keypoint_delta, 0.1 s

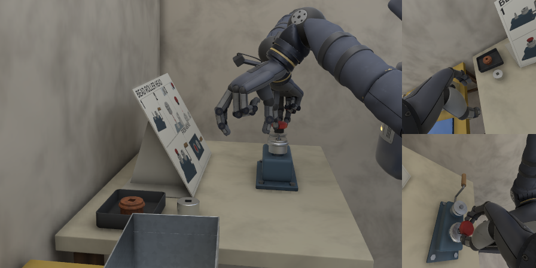R 216 251 1242, 0 100 0, 50 0 86, 35, tips 15 22 124, 24 71 125, 6 72 125, -10 43 56, -22 42 51. L 93 193 903, 0 100 0, 99 0 12, 64, tips 15 -7 124, 23 -86 126, 6 -87 126, -10 -41 66, -21 -39 60. Camera 1215, 0 22 97, 100 -2 0

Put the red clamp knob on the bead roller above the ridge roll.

R501504499512500512486500490t502521495i499490497m500488496r500499500l501500501 L500500500495500499504500500t500500500i500500500m500500500r500500500l500500499
